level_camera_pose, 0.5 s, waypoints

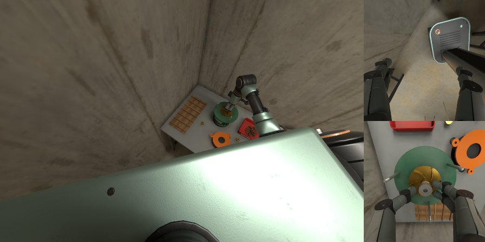R 315 691 436, -1 100 0, -56 0 -83, 32, tips 0 -25 146, 12 24 147, -12 25 147. L -272 813 -107, 0 100 0, 100 0 -4, 126, tips 0 75 146, 12 -74 147, -12 -74 147. Base. Camera 867, 0 90 44, 100 0 0
R579673359499600500444500417032t500500500i500500500m500500500 L432703223500600500600500496126t500500500i500500500m500500500 B500500500

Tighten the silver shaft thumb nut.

R578673359499600500500500400032t500499500
